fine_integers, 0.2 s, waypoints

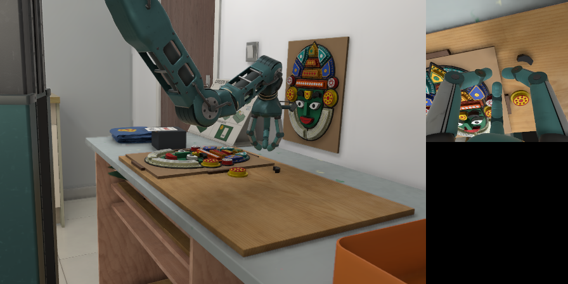R 518 271 80, 0 1 -100, -44 -90 0, 20, tips 0 -18 150, 16 9 150, -15 9 150. Base. Camera 67 -801 302, 25 95 -18, 97 -25 3
51848,27076,8012,-30544,7122,50,1961,0,-1828,15048,1587,916,15028,-1534,885,15024,0,0,0

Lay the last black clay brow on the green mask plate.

53408,22700,7243,-30173,8787,3,2093,0,-1976,15110,1739,1019,15088,-1699,967,15090,-10,-1,3
